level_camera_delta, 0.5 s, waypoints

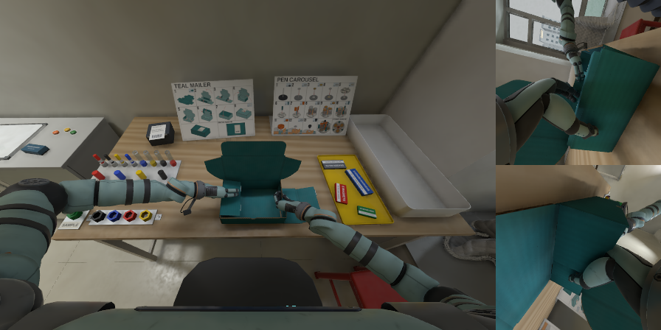R 138 615 328, -2 47 88, -100 0 -2, 0, tips 12 34 104, 18 44 105, 2 44 105. L -79 594 325, 37 82 45, -93 33 16, 61, tips 13 -3 105, 17 -77 105, 3 -76 106. Base. Head 0 49. Camera 664, 0 78 62, 100 0 0

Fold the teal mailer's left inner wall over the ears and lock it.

R501504501501500500500t506529484i498486493m502488493 L490534490510498504499t500499500i502502501m500500500 B500500500
